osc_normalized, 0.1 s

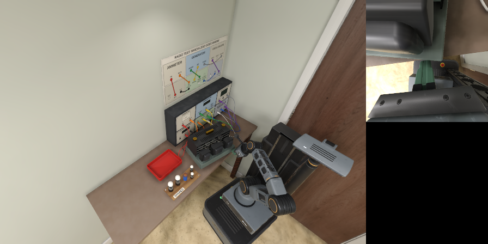R 35 -207 29, 12 -55 -83, -98 -21 0, 0. Base. Camera 773 237 1039, -41 -61 -68, -84 55 1

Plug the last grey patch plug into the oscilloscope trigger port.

[-0.007, -0.019, 0.000, -0.001, 0.000, 0.006, 1.00, 0.000, 0.000, 0.000]
